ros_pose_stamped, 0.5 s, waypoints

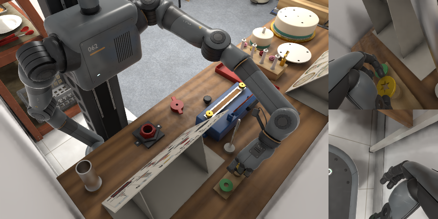R 95 -216 371, -47 5 -88, 69 -61 -40, 66, tips 16 5 124, 27 88 125, 6 88 125, -13 40 67. L 672 80 859, 1 -1 -100, 12 99 -1, 23, tips 17 -19 108, 26 -73 109, 6 -44 69, -13 -40 62. Base. Camera 764 -356 1621, -47 44 -77, 70 71 -2
right_pose: {position: {x: 0.0952, y: -0.2162, z: 0.3711}, orientation: {x: -0.873, y: -0.424, z: 0.205, w: 0.127}}
right_gripper: {position: 0.0665}
right_thumb: {thumb_x: 0.0163, thumb_y: 0.0052, thumb_z: 0.1235}
right_index: {index_x: 0.0273, index_y: 0.0880, index_z: 0.1246}
right_middle: {middle_x: 0.0056, middle_y: 0.0883, middle_z: 0.1246}
right_ring: {ring_x: -0.0131, ring_y: 0.0404, ring_z: 0.0665}
left_pose: {position: {x: 0.6716, y: 0.0804, z: 0.8587}, orientation: {x: 0.061, y: 0.998, z: -0.005, w: 0.006}}
left_gripper: {position: 0.0226}
left_thumb: {thumb_x: 0.0172, thumb_y: -0.0189, thumb_z: 0.1079}
left_index: {index_x: 0.0263, index_y: -0.0725, index_z: 0.1093}
left_middle: {middle_x: 0.0056, middle_y: -0.0435, middle_z: 0.0695}
left_ring: {ring_x: -0.0132, ring_y: -0.0404, ring_z: 0.0618}
base: {forward: 0.0000, left: 0.0000, turn_left: 0.000}

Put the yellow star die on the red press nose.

right_gripper: {position: 0.0673}
right_thumb: {thumb_x: 0.0163, thumb_y: 0.0053, thumb_z: 0.1235}
right_index: {index_x: 0.0278, index_y: 0.0881, index_z: 0.1246}
right_middle: {middle_x: 0.0056, middle_y: 0.0884, middle_z: 0.1246}
right_ring: {ring_x: -0.0132, ring_y: 0.0404, ring_z: 0.0666}
left_pose: {position: {x: 0.6696, y: 0.0793, z: 0.9865}, orientation: {x: 0.066, y: 0.998, z: -0.003, w: 0.003}}
left_gripper: {position: 0.0078}
left_thumb: {thumb_x: 0.0180, thumb_y: -0.0232, thumb_z: 0.1068}
left_index: {index_x: 0.0263, index_y: -0.0680, index_z: 0.1075}
left_middle: {middle_x: 0.0056, middle_y: -0.0436, middle_z: 0.0654}
left_ring: {ring_x: -0.0132, ring_y: -0.0409, ring_z: 0.0576}
base: {forward: -0.0003, left: 0.0000, turn_left: -0.001}
